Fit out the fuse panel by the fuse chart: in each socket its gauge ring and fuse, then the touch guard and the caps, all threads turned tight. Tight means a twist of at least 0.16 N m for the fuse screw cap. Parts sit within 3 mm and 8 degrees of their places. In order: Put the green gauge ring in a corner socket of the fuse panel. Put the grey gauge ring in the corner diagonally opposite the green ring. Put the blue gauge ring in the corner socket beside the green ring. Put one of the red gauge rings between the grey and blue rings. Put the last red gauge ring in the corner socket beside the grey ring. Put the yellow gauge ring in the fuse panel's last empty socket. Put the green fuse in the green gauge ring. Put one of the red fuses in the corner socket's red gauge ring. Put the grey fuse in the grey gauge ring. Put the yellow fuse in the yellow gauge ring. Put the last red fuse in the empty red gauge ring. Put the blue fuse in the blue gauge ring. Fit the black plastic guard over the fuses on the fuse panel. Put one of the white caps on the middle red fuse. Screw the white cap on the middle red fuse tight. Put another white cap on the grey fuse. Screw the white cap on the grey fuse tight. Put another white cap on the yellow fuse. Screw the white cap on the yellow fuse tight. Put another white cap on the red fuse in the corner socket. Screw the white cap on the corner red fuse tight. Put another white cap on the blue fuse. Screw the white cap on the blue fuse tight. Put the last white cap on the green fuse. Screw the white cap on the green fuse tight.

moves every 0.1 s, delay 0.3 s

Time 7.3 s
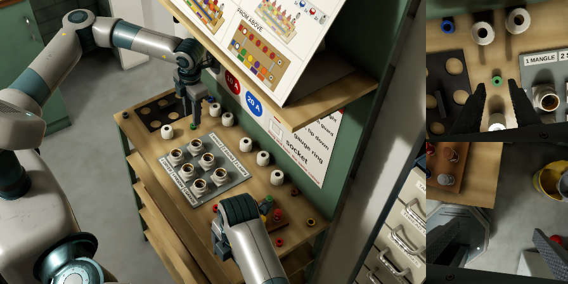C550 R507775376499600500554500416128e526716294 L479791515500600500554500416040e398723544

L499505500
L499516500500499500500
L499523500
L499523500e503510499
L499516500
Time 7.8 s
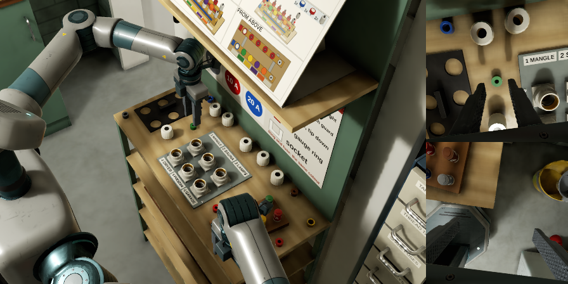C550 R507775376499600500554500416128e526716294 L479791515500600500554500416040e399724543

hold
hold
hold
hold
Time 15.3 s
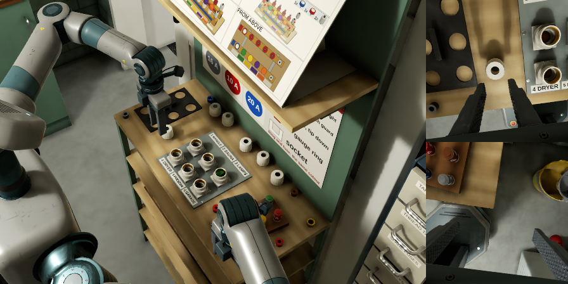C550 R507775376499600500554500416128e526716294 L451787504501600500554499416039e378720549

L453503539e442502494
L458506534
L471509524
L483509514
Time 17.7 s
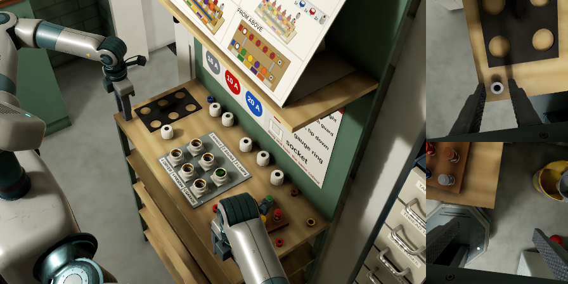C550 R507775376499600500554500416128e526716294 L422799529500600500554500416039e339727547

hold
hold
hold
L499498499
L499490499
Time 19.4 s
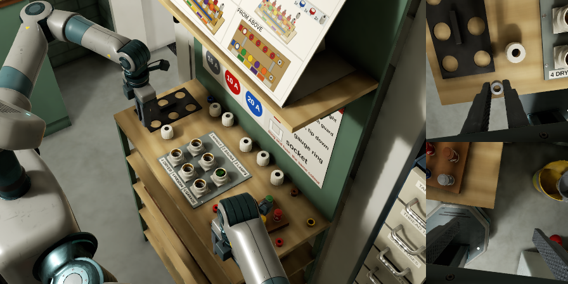C550 R507775376499600499554500416128e526716294 L446785504500600501554501416021e375719549

L541501455e560499481
L531503466
L519504477
L509503489
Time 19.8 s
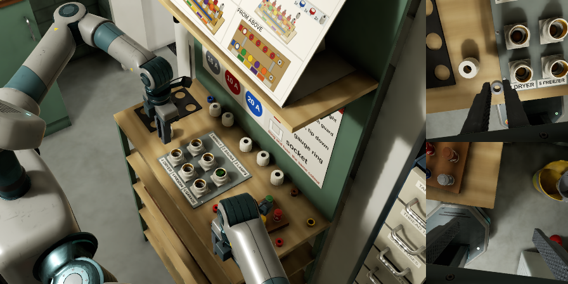C550 R507775376499600499554500416128e526716294 L462785487499600500554501416021e399718543

hold
L500500499
hold
hold
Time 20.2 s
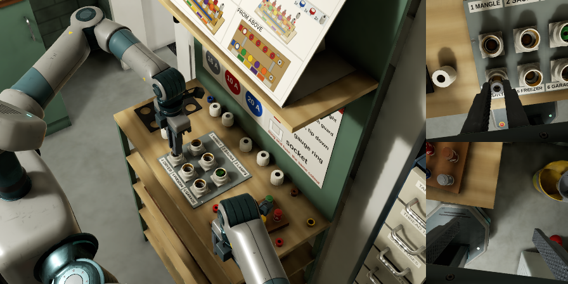C550 R507775376499600500554500416128e526716294 L467786481500600500554500416021e406718540

L499504500
L499509500
L499511501
L499509501
hold
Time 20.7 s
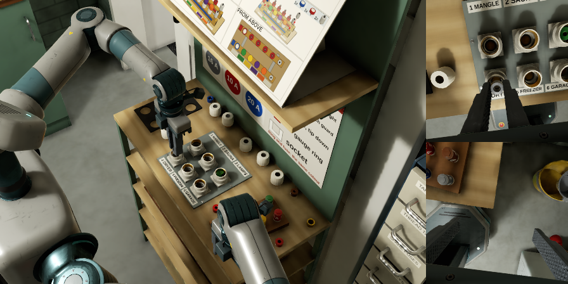C550 R507775376499600500554500416128e526716294 L468788481500600500554500416021e407719540

hold
hold
hold
hold
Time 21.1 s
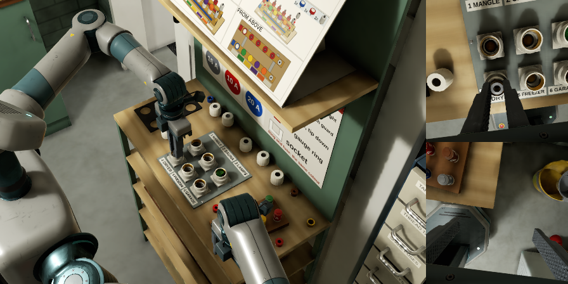C550 R507775376499600500554500416128e526716294 L468790481500600500554500416021e407721540

hold
L498499500
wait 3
L498500501500500500510
L498500501500500500503
hold
L499499500
hold
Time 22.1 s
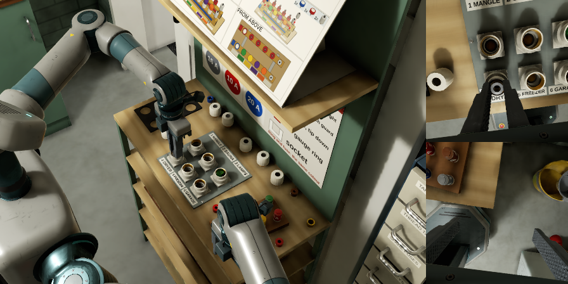C550 R507775376499600500554500416128e526716294 L467790481500600500554500416025e406721540

hold
hold
hold
L501494506501500499516
L505489514501500498500
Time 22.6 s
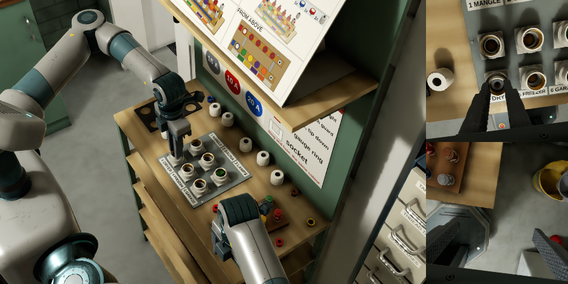C550 R507775376499600500554500416128e526716294 L467790481500600500554500416024e406721540

L511488531502500497500
L517491545503500496500
L520494556503500495500e480499508
L522497559503500494500e481499507
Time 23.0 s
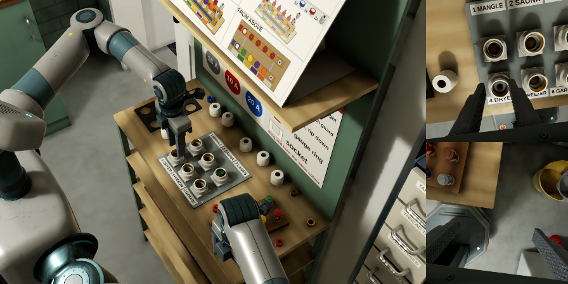C550 R507775376499600500554500416128e526716294 L469788484501600501554500416040e406720541

L522498560504500494500
L523499560504500494500
L523499560504500494500
L523499560504499494500
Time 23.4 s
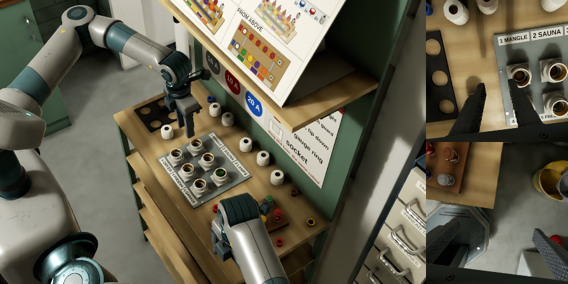C550 R507775376499600500554500416128e526716294 L477787505507600504554500416040e398719544

L522499560504499494500
L522499559504500494500
L522500556504500495500
L520501551504500495500
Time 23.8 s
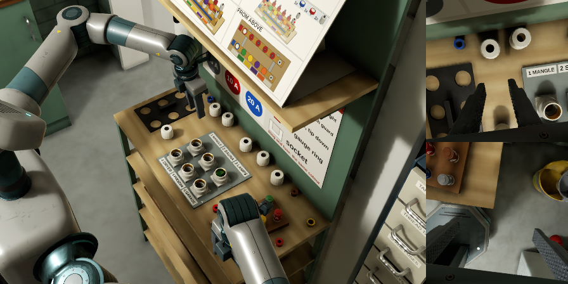C550 R507775376499600500554500416128e526716294 L485787525513599508554500416040e394721545

L515502539
L510503526
L505502513
hold
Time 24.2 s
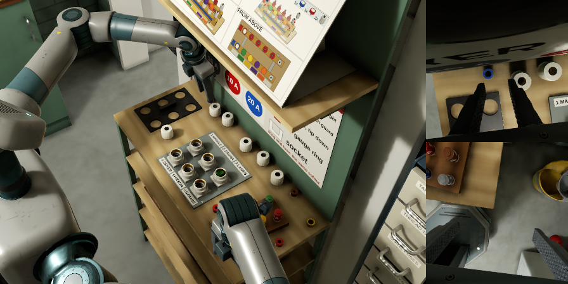C550 R507775376500600500554500416128e526716294 L492787542518598511554500416040e394722545

hold
hold
hold
hold
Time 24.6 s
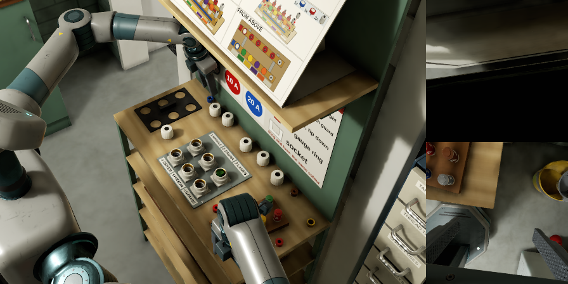C550 R507775376499600500554500416128e526716294 L494788547519597512554500416040e395723545

L499508500
L498516500
L498524500
L499525500
L499521499
L499515499e504506499
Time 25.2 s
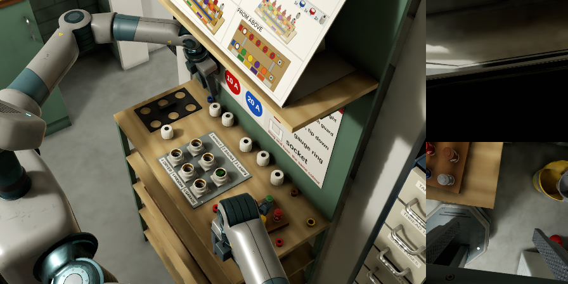C550 R507775376499600500554500416128e526716294 L493791547519597512554500416040e395725545

L499508499e504502499
hold
hold
hold
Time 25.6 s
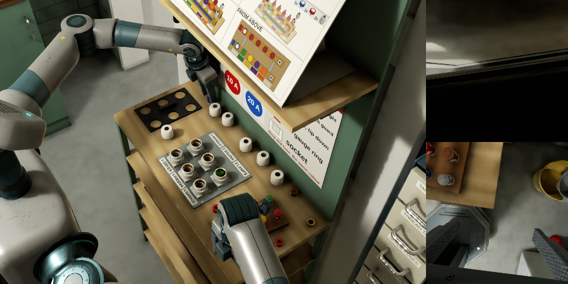C550 R507775376499600500554500416128e526716294 L493799547519597512554500416040e395728545

L499499500500500500460
hold
hold
hold
